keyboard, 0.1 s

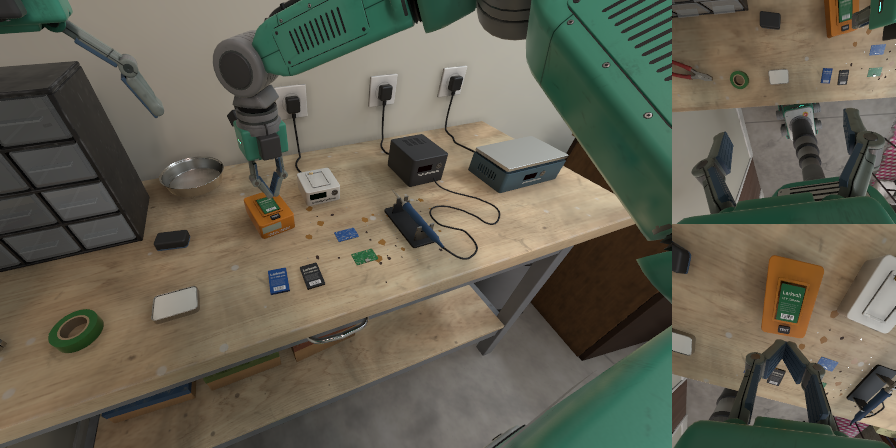R -123 327 458, 0 100 0, 87 0 49, 0. L -244 120 270, 0 100 0, 88 0 48, 116. Camera 435, 0 67 74, 100 0 0

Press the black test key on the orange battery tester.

R> f13
